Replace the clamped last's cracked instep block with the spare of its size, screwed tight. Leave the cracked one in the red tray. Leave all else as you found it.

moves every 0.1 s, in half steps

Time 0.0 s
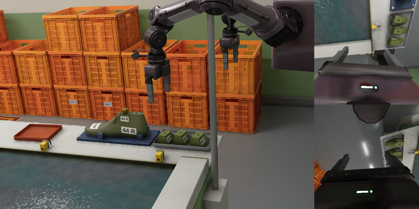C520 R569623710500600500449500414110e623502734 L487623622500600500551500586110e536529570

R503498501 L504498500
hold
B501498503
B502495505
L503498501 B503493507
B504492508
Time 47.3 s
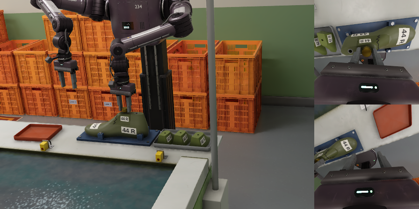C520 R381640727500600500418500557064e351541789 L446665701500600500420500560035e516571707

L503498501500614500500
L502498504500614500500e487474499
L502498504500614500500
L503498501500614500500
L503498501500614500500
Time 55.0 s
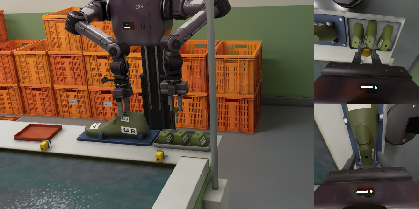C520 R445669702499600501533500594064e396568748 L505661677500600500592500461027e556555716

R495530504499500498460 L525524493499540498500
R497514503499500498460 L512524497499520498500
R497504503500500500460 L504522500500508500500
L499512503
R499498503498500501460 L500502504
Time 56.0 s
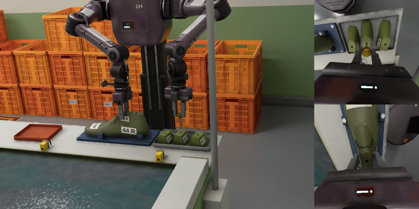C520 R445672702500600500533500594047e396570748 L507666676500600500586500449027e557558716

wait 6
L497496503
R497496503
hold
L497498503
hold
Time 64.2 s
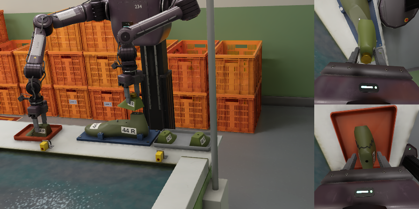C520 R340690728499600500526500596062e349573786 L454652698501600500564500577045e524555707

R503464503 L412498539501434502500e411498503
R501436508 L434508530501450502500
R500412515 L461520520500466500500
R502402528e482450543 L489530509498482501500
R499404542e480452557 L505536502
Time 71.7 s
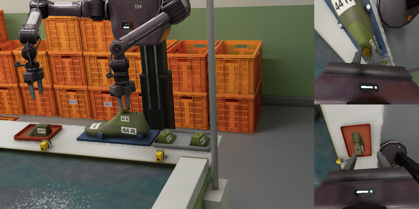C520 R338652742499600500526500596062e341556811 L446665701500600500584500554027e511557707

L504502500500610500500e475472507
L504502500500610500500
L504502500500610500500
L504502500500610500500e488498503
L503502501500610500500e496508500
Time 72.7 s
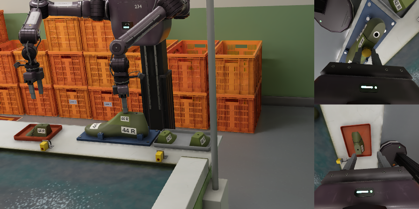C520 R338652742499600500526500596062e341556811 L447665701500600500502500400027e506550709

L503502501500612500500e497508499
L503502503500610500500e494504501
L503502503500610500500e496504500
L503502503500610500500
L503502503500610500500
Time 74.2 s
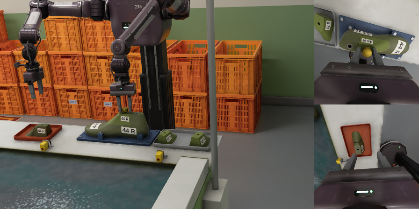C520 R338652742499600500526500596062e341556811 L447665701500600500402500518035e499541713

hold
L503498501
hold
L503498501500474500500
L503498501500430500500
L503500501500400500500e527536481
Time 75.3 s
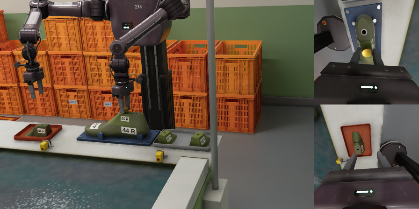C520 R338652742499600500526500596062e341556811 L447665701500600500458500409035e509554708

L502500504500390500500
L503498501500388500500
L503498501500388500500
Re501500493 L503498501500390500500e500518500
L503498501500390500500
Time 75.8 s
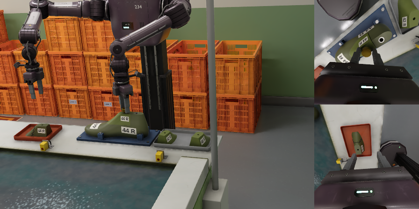C520 R338653742499600500526500596062e341556811 L447665701500600500559500420035e513562707

L502498504500390500500
L502500504500390500500
L503500501500390500500e500522500
L503500501500388500500
L503498501500388500500
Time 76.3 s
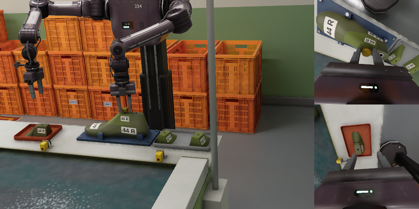C520 R338652742499600500526500596062e341555811 L446665701500600501599500513035e515569707

L503500503500390500500e496508500
L503498501499390498500e494494501
L501496502500390500500e491502500
L501498502500390500500e498502501
L503500501500390500500e498504501
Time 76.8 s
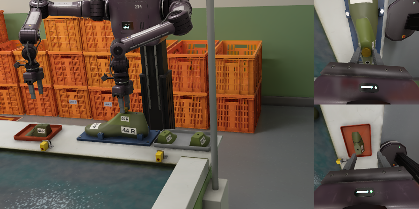C520 R338653742499600500526500596062e341556811 L446665701500600500537500593035e516570707

L503498501500388500500e498498501
L503498501500388500500e498502501
L503498501500390500500e498500501
L503500503500388500500
L503498501500388500500e501518502
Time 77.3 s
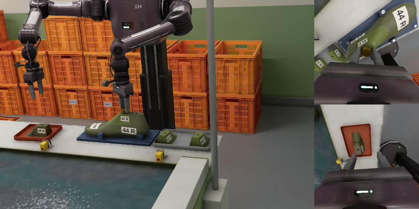C520 R338652742499600500526500596062e341556811 L446665701500600500436500577035e516571707

L503500501500390500500
L503498501500390500500
L503498501500416500464
L503498501500462500500
hold
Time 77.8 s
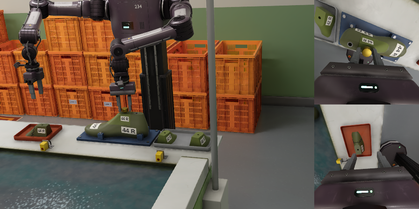C520 R338652742499600500526500596062e341556811 L447665701500600500400500507035e517576707

hold
L503500501500528500500e493490499
L503500501500572500500e492464497
L503500501500602500500
L503500503500610500500e488466499
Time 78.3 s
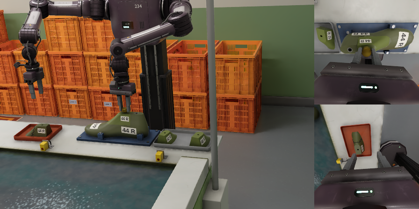C520 R338652742499600500526500596062e341555811 L446665701500600500414500551027e516571707

L503500503501610502500
L503500503500610500500
L503500503500612500500
L503500503500612500500e487472499
L503500503500610500500
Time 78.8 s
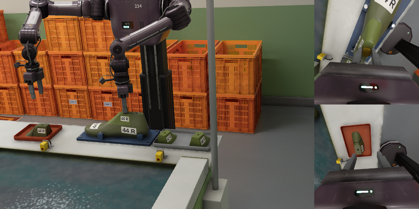C520 R338653742499600500526500596062e341555811 L446665701500600500503500600027e513563707

L503500503500610500500
L503500503500610500500
L503500503500610500500
L503500503500612500500
L503500503500612500500
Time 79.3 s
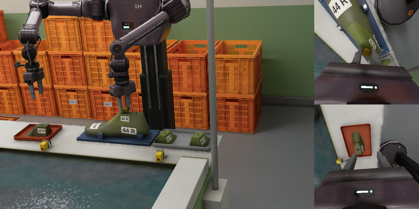C520 R338652742499600500526500596062e341556811 L446665701500600500589500545027e510556707

L503500503500610500500e477470508
L503500503500610500500
L503500503500610500500e486494504
L503500503500610500500e497508499
L503500503500612500500e496504500
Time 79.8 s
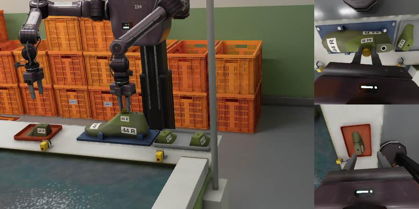C520 R338653742499600500526500596062e341556811 L446665701500600500583500444027e507551709

L503500503500612500500e494502501
L503500503500610500500e492502501
L503500503500610500500e494502501
L503500503500610500500e497506499
L503500503500610500500e492502501
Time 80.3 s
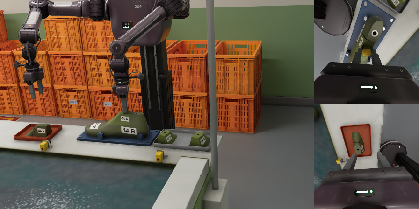C520 R338652742499600500526500596062e341556811 L446665701500600500491500400027e507551709

L503500503500610500500e492502501
L503500503500612500500e497506499
L503500503500612500500
L503500503500610500500e485484507
L503500503500606500500
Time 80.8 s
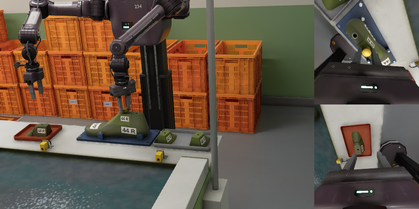C520 R338653742499600500526500596062e341556811 L446665701500600500409500459027e505548710

L503500503500602500500
L503500503500586500510e460458523
L503500503500546500508
L503500503500514500500
hold
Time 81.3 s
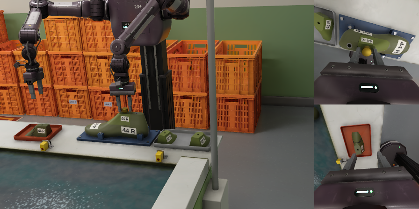C520 R338653742499600500526500596062e341556811 L446665702500600500402500519037e499541713

hold
L502498499
hold
hold
hold
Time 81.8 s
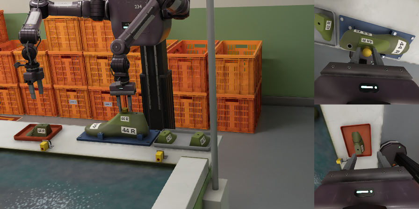C520 R338652742499600500526500596062e341556811 L446665701500600500402500518035e499541713

hold
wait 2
L503500501500452500500
L503500501500404500500
L503498501498390501500e530544480
L503498501498390501500
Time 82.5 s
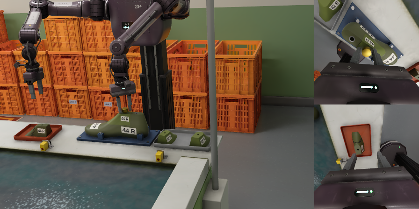C520 R338652742499600500526500596062e341556811 L446665701500600499407500462035e504547710

L503500503500390500500
L503500501500390500500
L503498501500390500500
L503498503500390500500
L503500501498390501500
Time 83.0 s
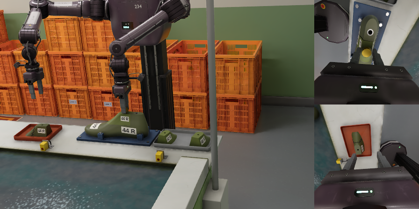C520 R338653742499600500526500596062e341556811 L447665701501600500488500401035e510557707

L503500501498388501500
L503498501500390500500e505522498
L503498501500390500500
L502498504500390500500e504522498
L502500504500388500500
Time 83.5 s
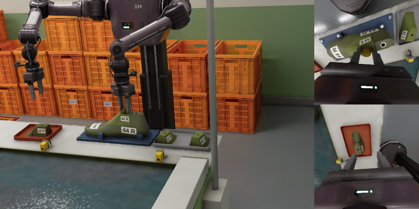C520 R338653742499600500526500596062e341556811 L447665701501600500581500442035e513564707

L503500501500388500500
L503500501500390500500
L503498501500390500500
L503498501500390500500e503512501
L503500501500390500500e496496500
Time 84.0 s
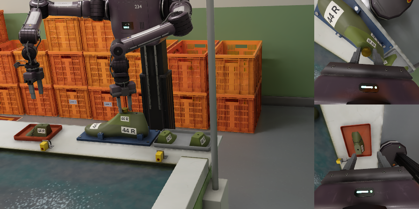C520 R338652742499600500526500596062e341556811 L447665701500600501590500543035e516571707

L501498502500390500500e491498500
L502498504500390500500e491498500
L503500503500388500500e496502500
L503498501500388500500e496498500
L504498500500390500500
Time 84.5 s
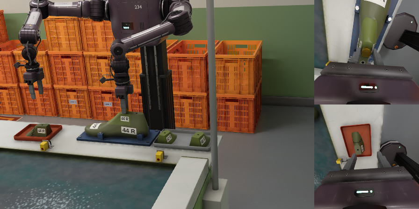C520 R338653742499600500526500596062e341556811 L446665701500600500505500600035e516570707

L503498501500390500500e494502501
L503500503500388500500e494500501
L503498501500388500500
L503500501500390500500
L503498501500390500500e499524503
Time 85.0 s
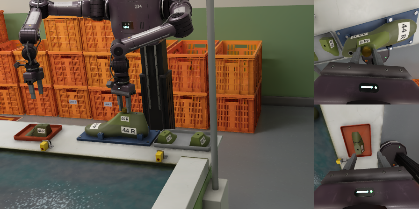C520 R338653742499600500526500596062e341556811 L446665701500600500415500553035e516573707

L503498501500398500464
L503500501500438500500
hold
hold
L503498501500510500500
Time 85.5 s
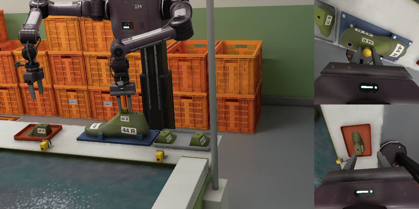C520 R338652742499600500526500596062e341556811 L446665701500600500400500507028e517576707

L503498501500550500500
L503498501500590500500e490480498
L503498501500606500500e488454497
L503498501500610500500
L503498501500612500500e484464498
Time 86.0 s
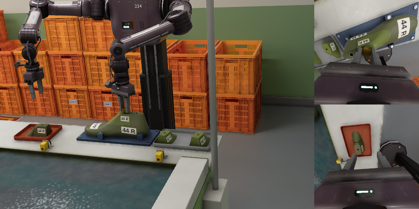C520 R338652742499600500526500596062e341555811 L446665701500600500435500576027e515569707

L503498501500612500500
L503498503500610500500
L503498503500610500500
L503498503500610500500
L503498503500610500500
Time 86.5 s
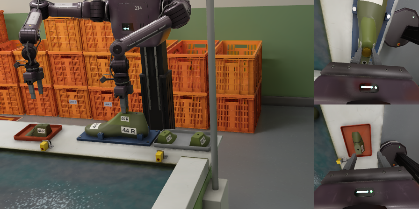C520 R338652742499600500526500596062e341557811 L446665701500600500535500594027e512562707

L503498503500610500500
L503498503500610500500e480468505
L503498503500612500500
L503498503500612500500
L503498503500610500500
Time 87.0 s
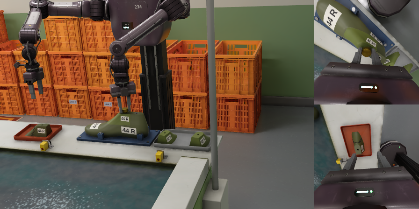C520 R338653742499600500526500596062e341556811 L446666701500600500599500515027e508554708

L503498503500610500500e485488505
L503498503500610500500e492498501
L503498503500610500500e494502501
L503498503500612500500e492502501
L503498503500612500500e492498501
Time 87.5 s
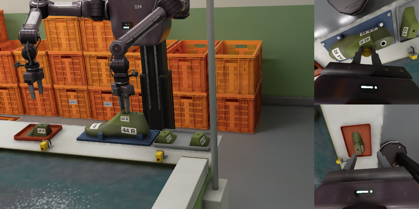C520 R338653742499600500526500596062e341556811 L446666701500600500561500421027e507551709

L505498502500610500500e494502501
L505498502500610500500e496506500
L505498502500610500500e494504501
L505498502500610500500e494504501
L505498502500610500500e492502501
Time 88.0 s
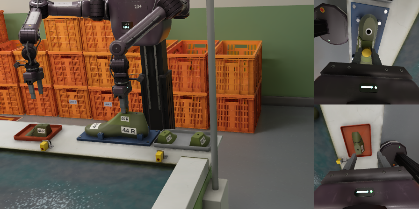C520 R338653742499600500526500596062e341556811 L446666701500600500461500408027e507551709

L505498502500612500500e490500502
L503498503500612500500
L503498503500610500500
L503498501500610500500
L503498503500602500510e460460523
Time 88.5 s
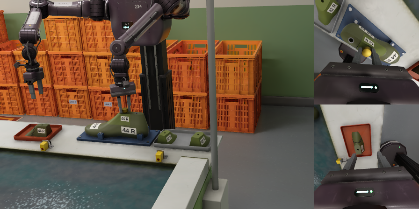C520 R338652742499600500526500596062e341556811 L446666701500600500400500490027e503546711

L503498501500564500508
Le483486510
hold
hold
hold
